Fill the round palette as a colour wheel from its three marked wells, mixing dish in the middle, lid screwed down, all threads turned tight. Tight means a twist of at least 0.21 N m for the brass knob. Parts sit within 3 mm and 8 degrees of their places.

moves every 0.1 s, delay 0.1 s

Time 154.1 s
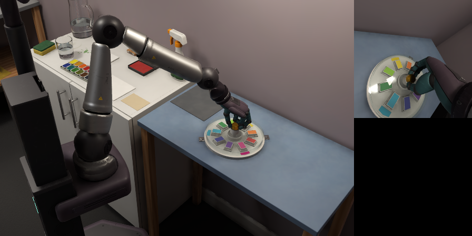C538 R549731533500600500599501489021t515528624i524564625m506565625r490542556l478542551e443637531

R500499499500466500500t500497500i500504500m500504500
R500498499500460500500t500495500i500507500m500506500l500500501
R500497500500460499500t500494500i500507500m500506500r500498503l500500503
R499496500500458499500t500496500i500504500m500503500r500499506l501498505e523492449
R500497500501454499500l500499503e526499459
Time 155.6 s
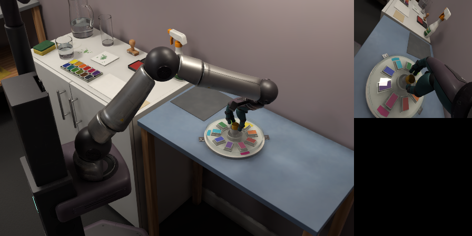C538 R549730533501600501435500576035t515522624i524572625m506572626r490540566l479539560e489649498

R499500499499440501500t500502500i500497500m500497500
R499500499499456501500t500505500i500495500m500494500
R499500499499473501500i500495500l501500500
Rt500504500i500495500m500494500
Rt500504500i500495500m500495500
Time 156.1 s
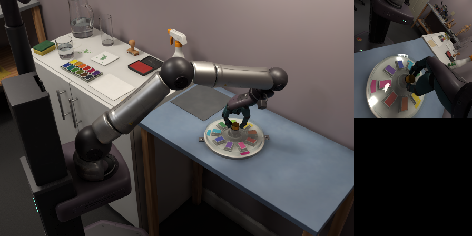C538 R549730533500600500403500526025t515526624i524566625m506566626r490540566l479539560e496658503

Rt500504500m500499500
R499500499500499500500t500504499i499498499m500498498
Rt501509498i499497499m500495498r500501498l500500498
Rt501511497i499496499m500494498r500500497
R499499500t501509498r500500497l501500497
Rt501510497i499495498m500494498r500500497
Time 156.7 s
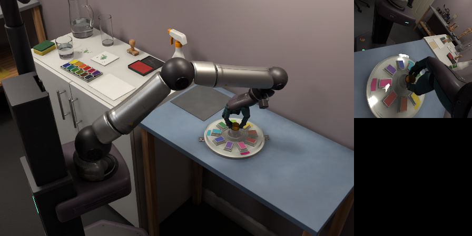C538 R549731533500600500403500525021t515528624i524564625m506564625r490540564l479539558e496658504

Rr500500497l501500497
Ri499496499r500500497
R499498500
Rr500500497l500500498
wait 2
R499499500500517500500t500510498r499501498l500501498
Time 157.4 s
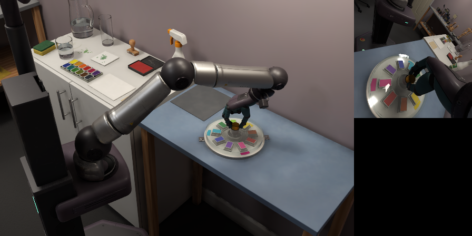C538 R549731533500600500403500525021t515528624i523564625m507564625r491540558l479539553e496658504

R499499500500535500500
R499499500500553500500e481474484
R499498500500563500500i500496499r500502499l500501499
R499498500500569500500
R499498499501572500500
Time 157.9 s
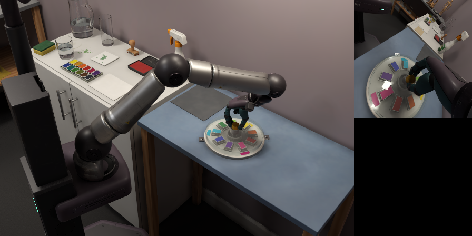C538 R549731533500600499434500575021t515527624i524563625m507563625r490541556l479541551e488648498

R499498499501572499500t501513497i499496499r500502500l500501500
R499499499500573499500t502515496m499494498e446464501
R499499500500572499500t502516496i499495499m499493498
R499498500500571499500
R499498499500566499500
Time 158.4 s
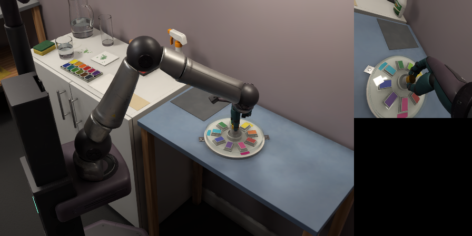C538 R549731533499600500531501595021t514527624i524563625m506563625r490543556l478542551e466633497

R498499499500560499500t503515496i499495498
R498499500500553499500
R499499500500547499500t503513496
R499499500500542499500
R499499501499540499500i499493498
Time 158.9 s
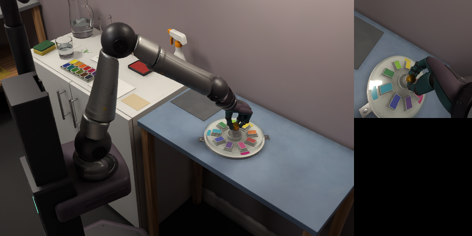C538 R549731533499600501591500542020t514529624i524564625m506564626r490543556l478542551e452630507

R499499500499540500500t504513496m500491496
R500499500499543500500
R500497500499536499500t504508498i499496499m500495498
R499497501499514499500t501501500i500499500m500499500
R499497501499490499500t502497500i500502500m500502500
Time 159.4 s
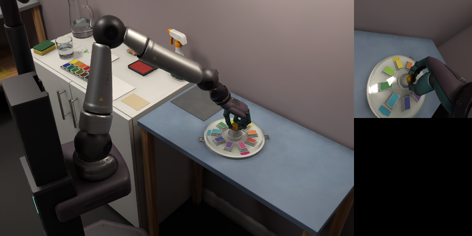C538 R549731533500600501599500488019t510530623i525564625m506565626r490543556l478542551e443637530

R500498500499472500500t502496500i500504500m500504500
R500498500500463500500t502493501i500507500m500507500r500499501l500499501e522480441
R500498499500460500500t502495501i499506500m500507500r500500503l500500503e523486444
R500497499500459500500t502497501m500503499r500499504l500499504
R500497499500459499500t502499500i499501500r500496505l501497504
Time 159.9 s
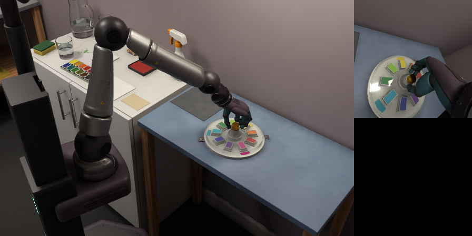C538 R549731533499600500596501529034t513523624i524571625m506573626r490543558l478541553e451631510

R500497500501458499500r500498505l501498505
R500497500501451499500m500499500r500499504e530505474
R500498500501443500500r500501503
R500499500501437500500r500500502l500500502
R500499499502436500500
